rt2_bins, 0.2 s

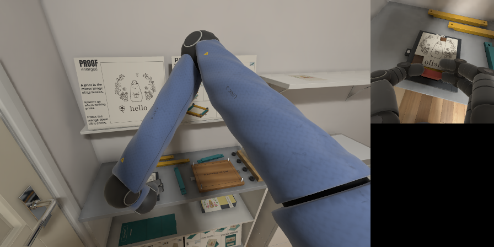R 638 35 50, 71 7 -70, 11 -99 1, 31, tips 0 -27 158, 15 23 158, -15 28 160. Base. Head -16 28. Camera 144 -27 640, 85 -24 -47, -27 -96 0

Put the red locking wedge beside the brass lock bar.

0 128 128 127 120 129 128 229 128 128 128 128 128 128 128 128 128 128 128 128 128 128
